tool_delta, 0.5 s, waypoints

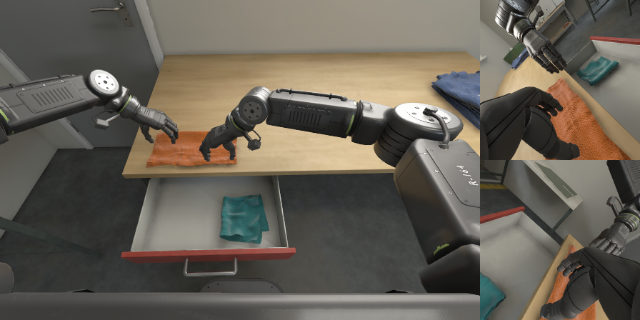R -58 471 344, 0 100 -1, -100 0 -1, 56, tips 13 5 105, 17 73 105, 3 73 105, -11 73 103, -23 76 92. L -240 471 410, 2 100 -1, -100 2 -1, 55, tips 13 -5 105, 18 -73 106, 4 -73 105, -10 -74 102, -23 -73 92. Base. Head 0 54. Camera 1358, 0 82 58, 100 0 0

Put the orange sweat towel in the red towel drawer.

R455556511499499498499t500500500i500500500m500501500r500500500l500500500 L415463512499499497499t500500500i500500500m500500500r500499500 B500500500
